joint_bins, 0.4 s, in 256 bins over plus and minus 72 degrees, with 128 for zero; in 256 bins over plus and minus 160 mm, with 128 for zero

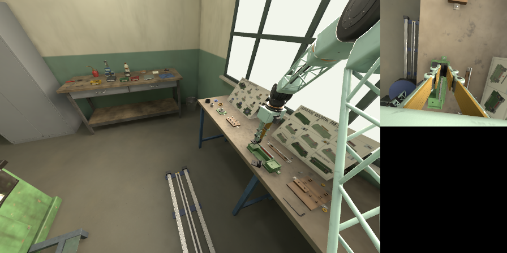R joints -10 43 93 1 42 -37, 856 148 110, 2 1 -100, 73 -68 1, 21. Torso joints 147. Base. Camera 54 251 728, 68 38 -63, 49 -87 0

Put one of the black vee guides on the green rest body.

129 127 131 128 126 126 0 128 128 128 128
